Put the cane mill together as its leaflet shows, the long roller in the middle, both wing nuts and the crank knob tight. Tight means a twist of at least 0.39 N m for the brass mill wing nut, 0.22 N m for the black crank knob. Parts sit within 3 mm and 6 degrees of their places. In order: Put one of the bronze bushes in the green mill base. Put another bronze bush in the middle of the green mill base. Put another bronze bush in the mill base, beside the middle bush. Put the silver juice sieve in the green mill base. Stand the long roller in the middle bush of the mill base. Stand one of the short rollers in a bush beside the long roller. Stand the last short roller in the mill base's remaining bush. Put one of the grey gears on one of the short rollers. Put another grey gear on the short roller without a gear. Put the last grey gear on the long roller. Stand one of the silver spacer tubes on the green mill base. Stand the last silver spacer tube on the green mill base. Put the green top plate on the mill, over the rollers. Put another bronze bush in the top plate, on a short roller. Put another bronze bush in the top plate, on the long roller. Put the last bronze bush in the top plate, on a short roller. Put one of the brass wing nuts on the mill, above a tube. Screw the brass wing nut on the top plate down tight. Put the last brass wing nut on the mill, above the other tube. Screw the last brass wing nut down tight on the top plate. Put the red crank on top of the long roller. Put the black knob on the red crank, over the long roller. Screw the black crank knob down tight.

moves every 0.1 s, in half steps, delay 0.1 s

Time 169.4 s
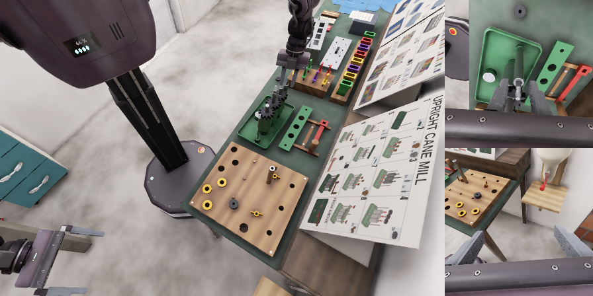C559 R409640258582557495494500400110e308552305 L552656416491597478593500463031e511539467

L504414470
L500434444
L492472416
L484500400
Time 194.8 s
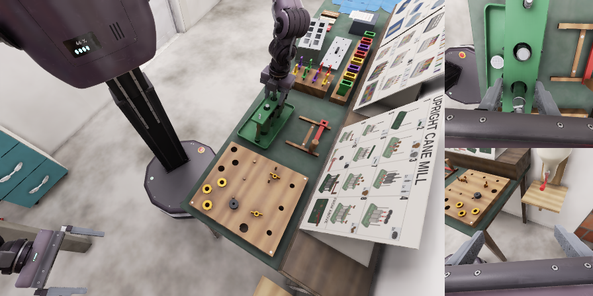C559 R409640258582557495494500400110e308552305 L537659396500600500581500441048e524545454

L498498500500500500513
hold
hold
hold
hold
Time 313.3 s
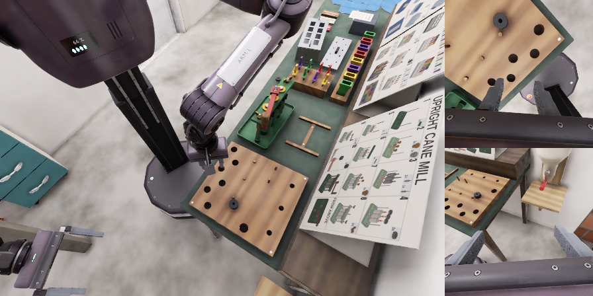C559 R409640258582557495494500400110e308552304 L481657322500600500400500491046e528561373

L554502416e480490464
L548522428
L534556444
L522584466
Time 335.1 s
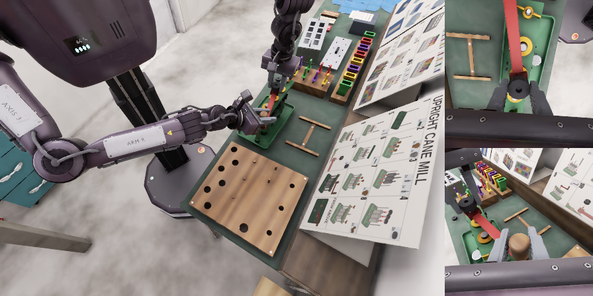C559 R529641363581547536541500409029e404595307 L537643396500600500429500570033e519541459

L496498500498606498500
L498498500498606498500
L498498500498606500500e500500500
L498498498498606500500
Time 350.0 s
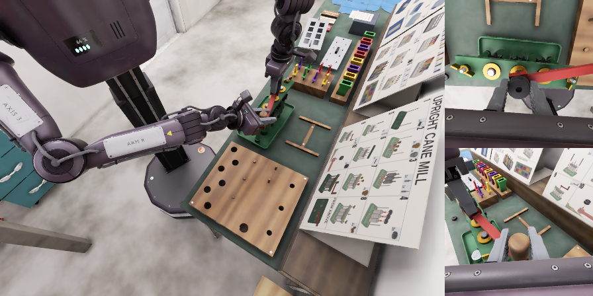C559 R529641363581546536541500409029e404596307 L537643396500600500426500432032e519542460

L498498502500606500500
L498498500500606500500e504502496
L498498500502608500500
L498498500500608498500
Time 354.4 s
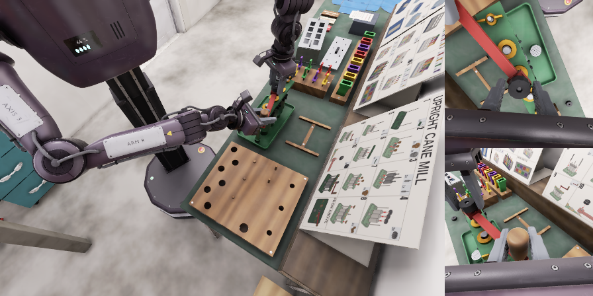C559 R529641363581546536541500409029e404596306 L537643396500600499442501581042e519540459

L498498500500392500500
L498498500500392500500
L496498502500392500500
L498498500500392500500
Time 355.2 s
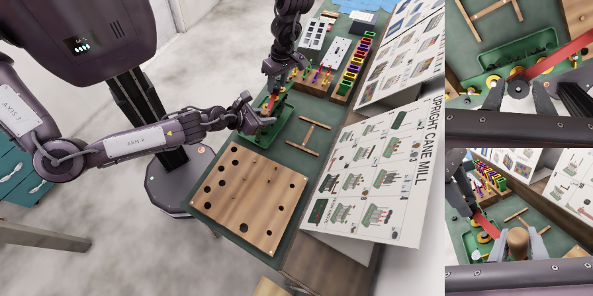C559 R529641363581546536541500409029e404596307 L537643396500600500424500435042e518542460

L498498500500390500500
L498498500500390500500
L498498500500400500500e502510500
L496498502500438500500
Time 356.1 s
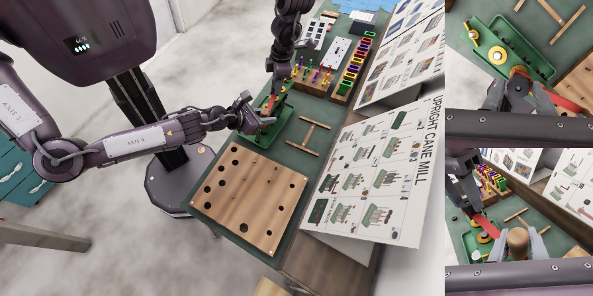C559 R529641363581546536541500409029e404596307 L537643396500600500503500400042e518543460

R496498500500502502500 L496502500498532500460
L496500500498564500500
L498498500500592498500
L498498498500604498490
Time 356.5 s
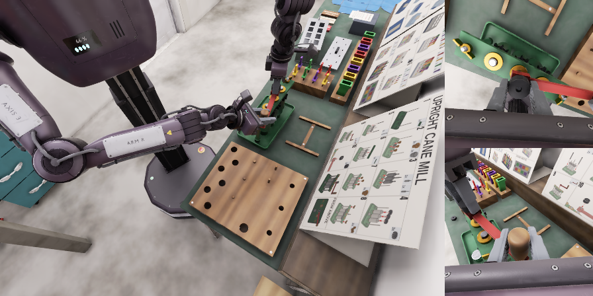C559 R528641363581547535540500408029e404596307 L536644396500600500458500409032e519542460

L498498498500606500490
L498498498500606500490e502502500
L498498500500606498500
L498498500500606498500
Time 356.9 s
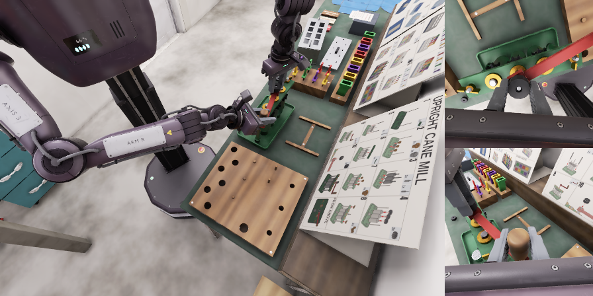C559 R528641363581547535540500408029e404596307 L537644396500600500406500467032e519542459

L498496500498606498500
L498496498498608498500
L498496498500606498500e504502496
L498496498498606498500
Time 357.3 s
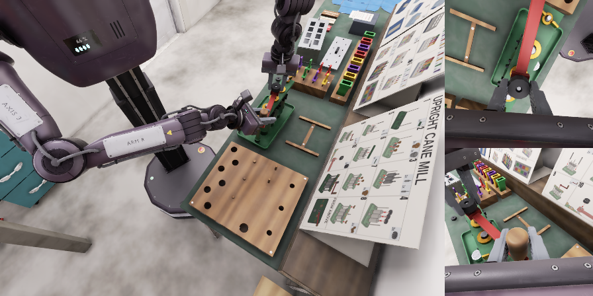C559 R529641363581547535540500408029e404596307 L537644396500600501411499546032e519541459

L498496500498606500500
L498496500498606500500
L496496498498606498500e498500502
L496496498498608498500
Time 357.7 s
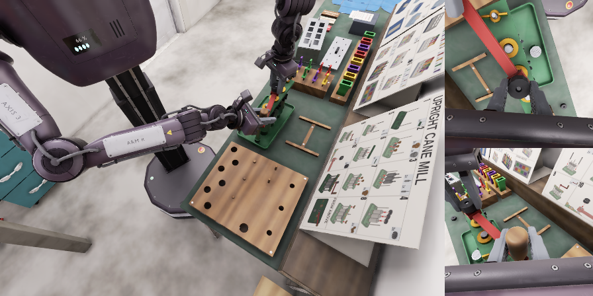C559 R528641363581547535540500408029e404596307 L537644396500600501472499596032e520540459

L498496498498608500500
R498498500 L498496500498606500500
L496496500498606500500
L496496500498606500500e498500504
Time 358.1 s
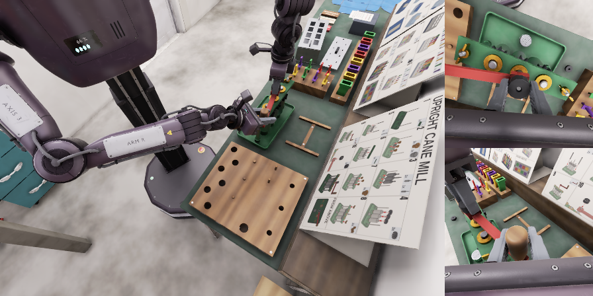C559 R529641363581547535540500408029e404596307 L537644396500600501550499586032e520539458

L496496500498608500500
L496496500498606500500
L496496500498606500500
L496496500500606500500
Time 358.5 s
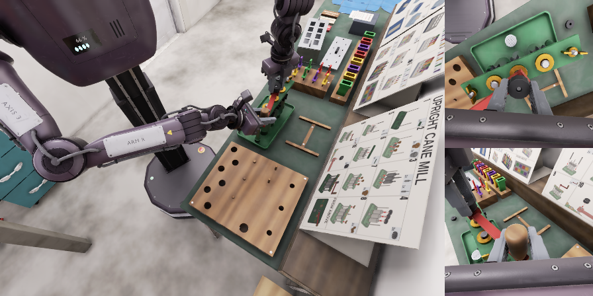C559 R529641363581547535540500408029e404596307 L537644396500600500597499523032e520539458

L496496500500606500500e500502500
L498496500500606500500
L498496500500608500500
L498496500500608500500
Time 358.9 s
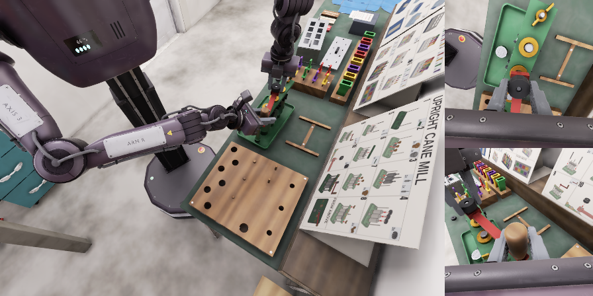C559 R528641363581547535540500408029e404596307 L537644396500600500584500445032e520538458

L498496500500600500500
L498496500500562500500
L498496500500522500500
hold
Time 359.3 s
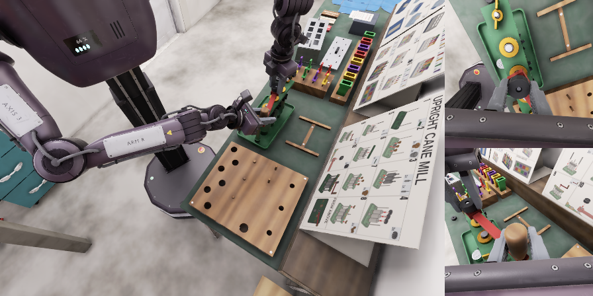C559 R528641363581547535540500408029e404596307 L537644396500600500550500413032e520537458

hold
L498496500500462500510e500508502
L498496500500422500500
L498496500500406500500
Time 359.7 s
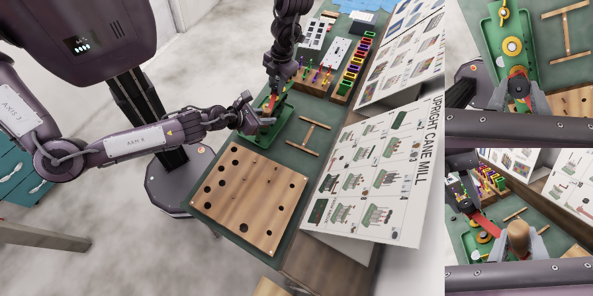C559 R529641363581547535540500408029e404596307 L537644396500600500572500431032e520538458

L498496500500404500500
L498496500500404500500
L496498502500406500500
L496498502500406498500e500508502
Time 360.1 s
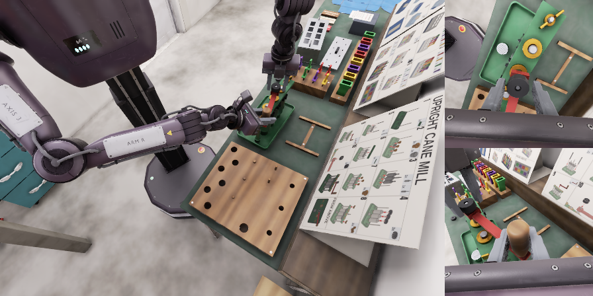C559 R529641363581547535540500408029e404596307 L537644395500600500600500496042e520538458

L496498502500404500500
L496498500500406500500
L496498502500406500500
L498498500500406500500
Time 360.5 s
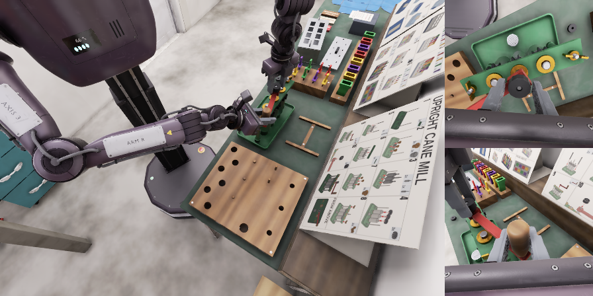C559 R529641363581547535540500408029e404596307 L537643395500600500577500563042e520539458

L498498502500406500500e500510500
L496498502500406500500
L496498502500412500500
L498498500500446500500
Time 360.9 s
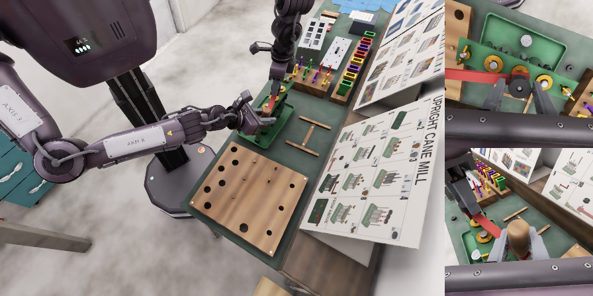C559 R528641363581547535540500408029e404596307 L537643396500600500518500598042e519540459

L498498500500480500500
hold
hold
R498498500498500498500 L496498502500542498460
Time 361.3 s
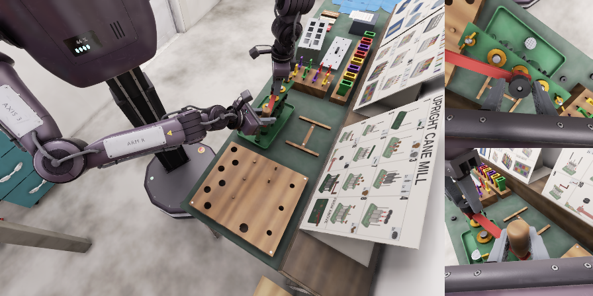C559 R529641363581547535540500408029e404596307 L537643396499600500509500600042e519540459

L496498502500582498460
L498498500502594500460
L498498500502594500500e506506494
L498498500500596500500
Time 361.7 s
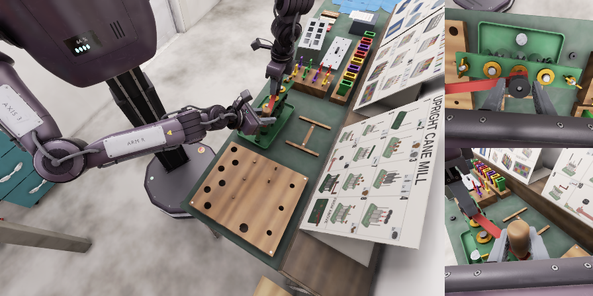C559 R529641363581547535540499408029e404596307 L537643396500600501569500573033e520539458

L496498500500596500490
L496498502500596500490
L496498502500592500490
L496498502500570500500
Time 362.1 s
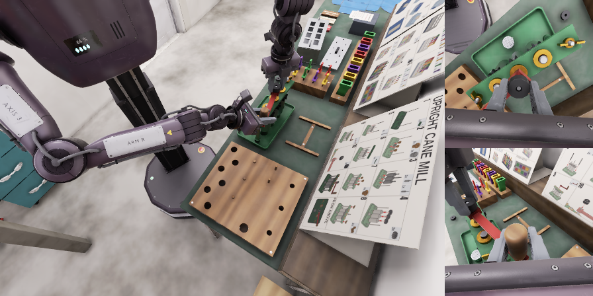C559 R529641363581547535540499408029e404596307 L537643396500600500599500511033e520538458

L496498502502548500500
R498498500 L498498500500498500500
hold
hold
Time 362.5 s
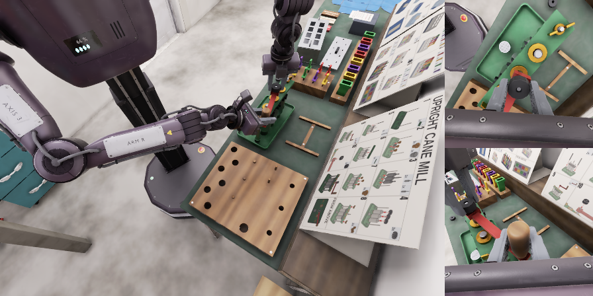C559 R529641363581547535540499408029e404596307 L537643396500600501600500500033e520538458

hold
hold
L498498500500532498500
L498498500500566498500
L498498500500580500500
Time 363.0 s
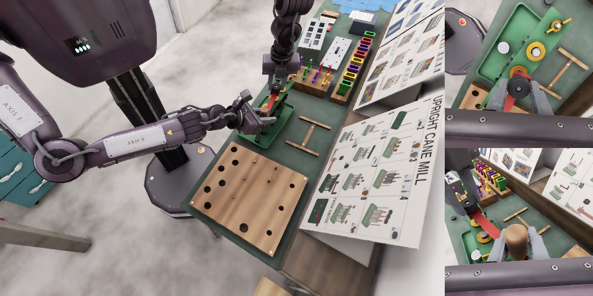C559 R528641364581547535540499408029e404596307 L537643396501600501597500477033e520538458

L498498498500578500500
L498498500500548500500
R498498498
L498498500500492500500
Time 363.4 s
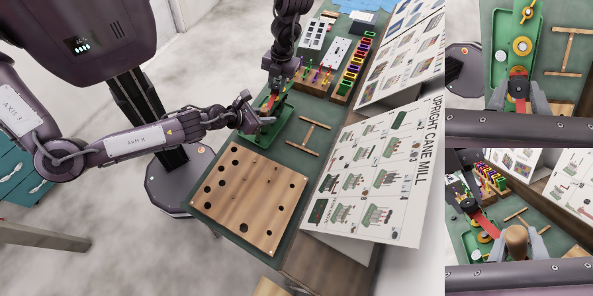C559 R528641364581547535540499408029e404596307 L537643396500600500583500444032e520537457

L498498500500474500500
L498498500500464498500
L498498500500464498500e500508502
L498498500500476498500
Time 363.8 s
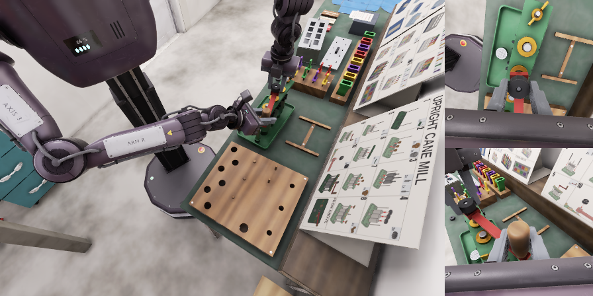C559 R529641363581547535540499408029e404596307 L537643396500600501593500462032e520538458

hold
hold
L498498500500496500523
hold
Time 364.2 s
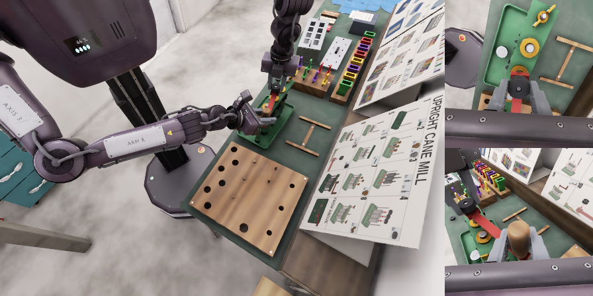C559 R529641363581547535540499408029e404596307 L537643396500600501594500466032e520538458

hold
L498498500
hold
hold
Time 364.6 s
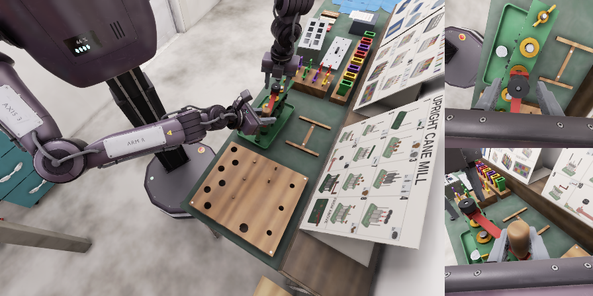C559 R529641363581547535540499408029e404596307 L537643396500600501594500467055e520538458

L498496502
L498488502
L496476502
L496456502
L492438504
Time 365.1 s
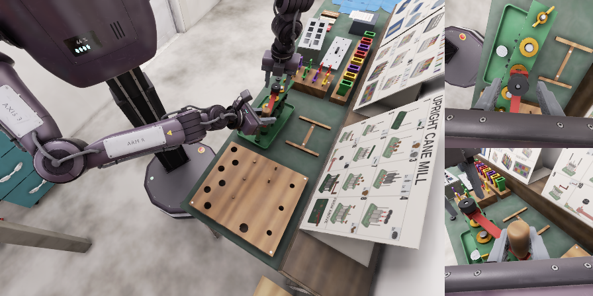C559 R529641363581547535540499408029e404596307 L537640396500600501594500467055e518537459

L478436514
L464442524
L454456532e458468530
L450472534e456466528
